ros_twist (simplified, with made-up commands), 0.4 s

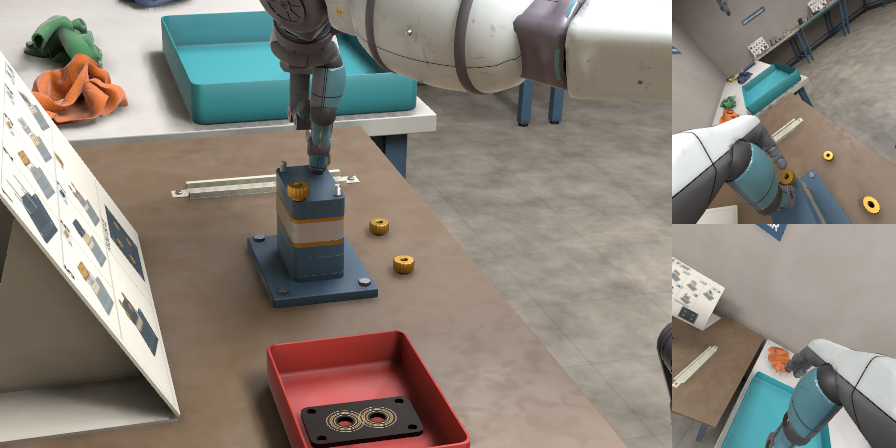R 545 -429 445, 0 0 -100, 100 0 0, 119, tips 21 -14 152, 30 130 154, 6 130 155. L 693 113 135, 0 2 -100, 0 100 2, 16, tips 21 -33 153, 23 -83 155, 9 -54 93. Camera 837 1342 585, -12 -91 -40, -99 13 1

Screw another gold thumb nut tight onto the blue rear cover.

right_twist: {linear: {x: 0.000, y: 0.000, z: 0.000}, angular: {x: 0.00, y: 0.00, z: 0.00}}
right_gripper: {position: 0.119}
right_thumb: {thumb_x: 0.000, thumb_y: 0.000, thumb_z: 0.000}
right_index: {index_x: 0.000, index_y: 0.000, index_z: 0.000}
right_middle: {middle_x: 0.000, middle_y: 0.000, middle_z: 0.000}
left_twist: {linear: {x: 0.003, y: 0.006, z: -0.001}, angular: {x: 0.00, y: 0.01, z: 1.32}}
left_gripper: {position: 0.016}
left_thumb: {thumb_x: 0.000, thumb_y: 0.000, thumb_z: 0.000}
left_index: {index_x: 0.000, index_y: 0.000, index_z: 0.000}
left_middle: {middle_x: 0.000, middle_y: 0.000, middle_z: 0.000}
